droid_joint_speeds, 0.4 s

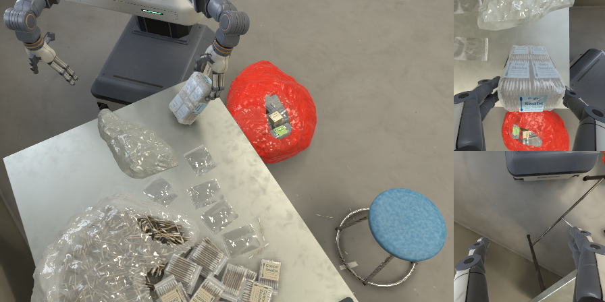R joints -5 91 13 0 -91 -85, 482 -131 578, 0 0 -100, 0 100 0, 126, tips 0 -75 146, 12 74 147, -12 74 147. L joints 45 97 35 25 -99 4, 431 411 645, 26 -33 -91, -71 -71 5, 88, tips 0 56 145, 12 -50 147, -12 -49 147. Torso joints 306. Camera 1152 691 1597, -47 -13 -88, -27 96 0

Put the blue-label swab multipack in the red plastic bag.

[0.00, 0.00, 0.000, 0.00, 0.00, 0.00, 0.00, 0.000, 0.000, 0.000, 0.000, 0.000, 0.000, 0.000, 0.000, 0.000, -0.56, 0.18, 0.064, -0.68, -0.19, 0.52, 0.43, 0.000, 0.010, 0.002, 0.000, -0.007, 0.000, 0.000, -0.021, 0.005, 0.000]
